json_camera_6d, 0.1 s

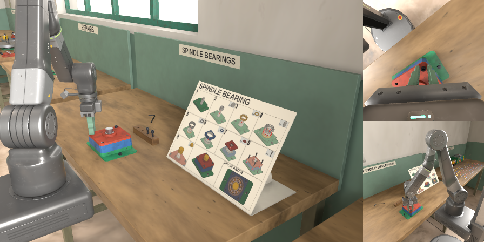R -346 34 1306, 1 93 36, -10 -36 93, 19. Base. Camera 576, -2 -93 -37
{"arm": {"position": [-0.346, 0.034, 1.306], "rotation": [-0.995, 0.048, -0.084, -0.096, -0.359, 0.928], "gripper": 0.019}, "base": [0.000, 0.000, 0.000]}

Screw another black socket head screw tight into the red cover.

{"arm": {"position": [-0.346, 0.034, 1.307], "rotation": [-0.819, 0.223, -0.529, -0.574, -0.289, 0.766], "gripper": 0.019}, "base": [0.000, 0.000, 0.000]}
